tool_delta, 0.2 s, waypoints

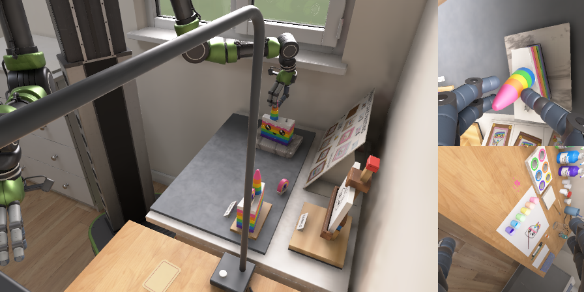R -402 539 391, 20 76 -62, 42 -64 -64, 126, tips 0 -75 146, 12 74 147, -12 74 147. L 235 635 1160, -29 91 -29, 66 41 63, 23, tips 0 20 144, 12 -21 146, -12 -20 146. Base. Camera 835, 0 59 81, 100 0 0

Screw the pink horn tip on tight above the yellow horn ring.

R500500500500500500500i500500500m500500500 L503499500500473440502t500500501i500500500m500498500 B500500500
